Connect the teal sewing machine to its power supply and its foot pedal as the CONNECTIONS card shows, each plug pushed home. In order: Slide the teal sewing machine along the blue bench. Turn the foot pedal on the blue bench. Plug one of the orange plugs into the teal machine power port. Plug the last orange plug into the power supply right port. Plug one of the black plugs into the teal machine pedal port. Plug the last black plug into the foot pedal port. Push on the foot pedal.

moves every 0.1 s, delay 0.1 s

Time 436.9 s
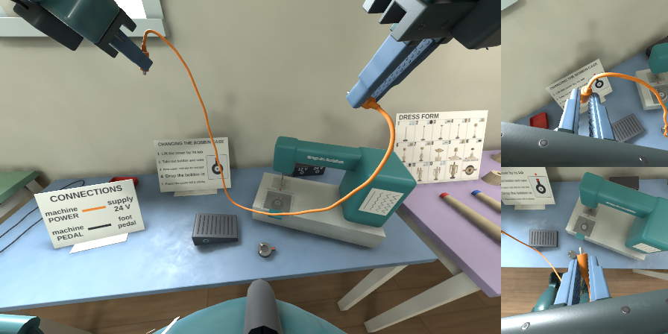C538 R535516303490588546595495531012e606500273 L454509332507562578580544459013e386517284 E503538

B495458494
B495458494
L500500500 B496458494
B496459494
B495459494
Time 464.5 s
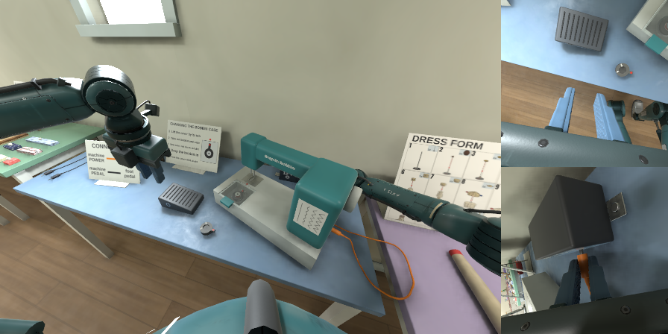C538 R558624383444559558561577480012e609569283 L438572328488598517595516473028e382527280 E503538

R503501507
R503501509501502499500
R503501510
R504501511502503500500
R504500510
R504500510
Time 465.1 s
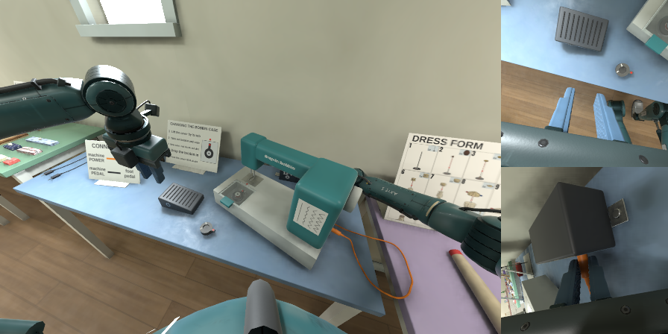C538 R558625385445559559561577480012e607570284 L438572328488598517595516473028e382527280 E503538

R504500510502503499500
R504500510502503499500
R503500506501502500500
R501500501500501500500
R500500499500500500500
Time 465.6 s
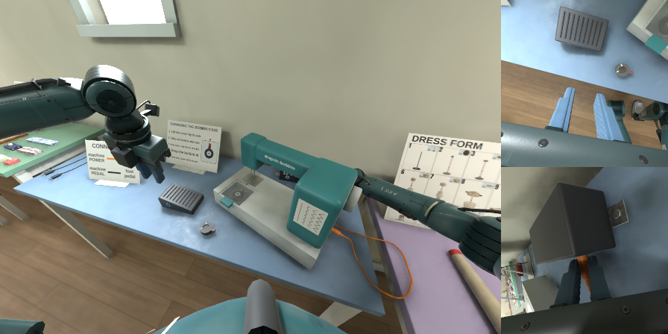C538 R558625386445559559561577480012e607570284 L438572328488598517595516473028e382527280 E503538

R500500497
hold
R499500497499500500500
hold
hold
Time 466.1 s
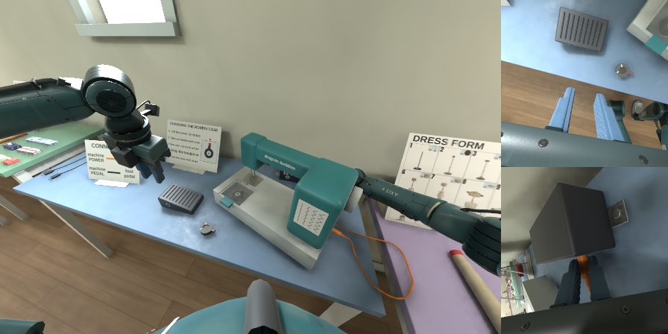C538 R558625385445559559561577480012e608569283 L438572328488598517595516473028e382527279 E503538

hold
R500500497499499500516
hold
hold
hold
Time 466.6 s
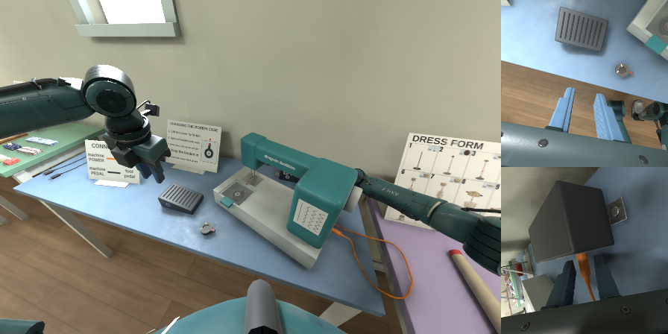C538 R558625384445560559561576480028e608569283 L438572328488598517595516473028e382527279 E503538

R500499498
R501496491
R503492484
R504484482501499499500
R504474485501497498500
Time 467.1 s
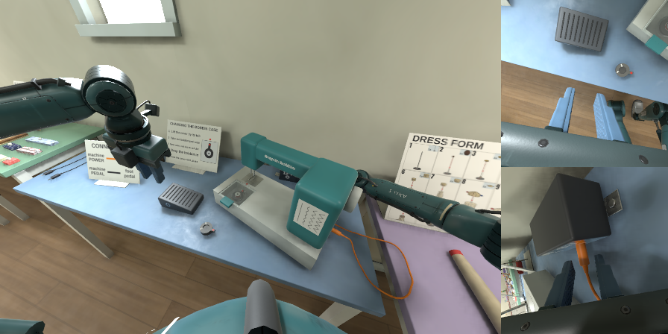C538 R559622380445560558561576480028e611567281 L438572328488598517595516473028e382527279 E503538

R503461493501494496500
R502451500501490493503
R498447503501487491500
R495446502501485490500e498471509
R490447500502482489500
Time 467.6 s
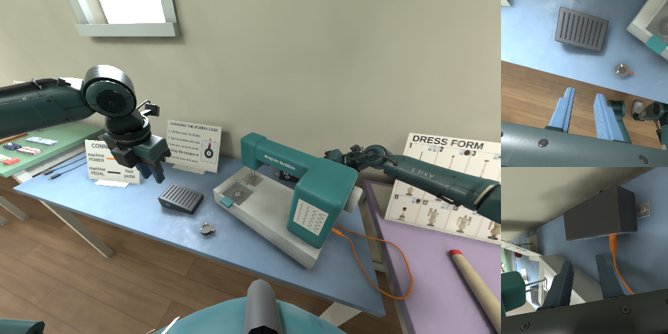C538 R559599377443565551572569492031e617555279 L438572328488598517595516473028e382527279 E503538

R487448499503479488505
R482451496504476487500
R478453492505474487500
R475458487506472488500
R473462483507471488505
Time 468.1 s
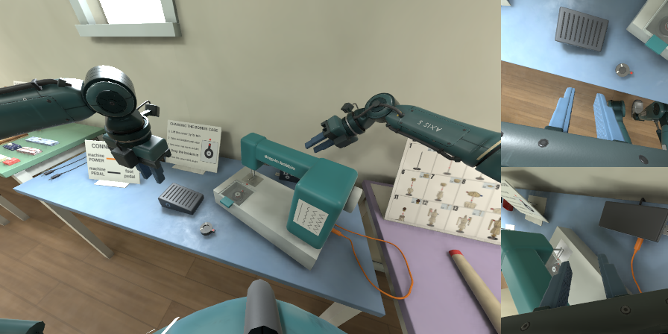C538 R550573374442575532581550530036e611542287 L438572328488598517595516473028e382527279 E503538

R471467478509471489500
R469470473510470490500
R467474468510470490500
R466478464509472491500
R468485464508476493500
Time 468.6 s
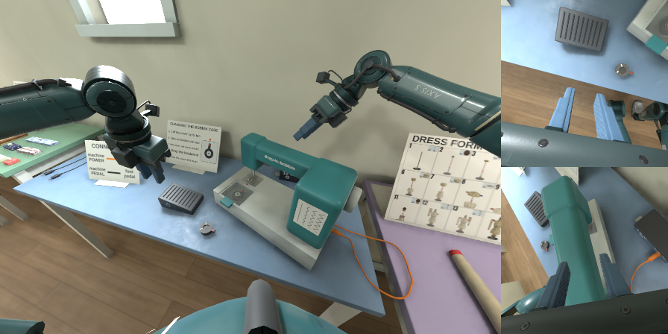C538 R534557360446582516560525576041e605533291 L438572328488598517595516473028e382527279 E503538

R471492466507480495503
R477497473505485497500e498493500
R484500481503491498500
R492500490
hold
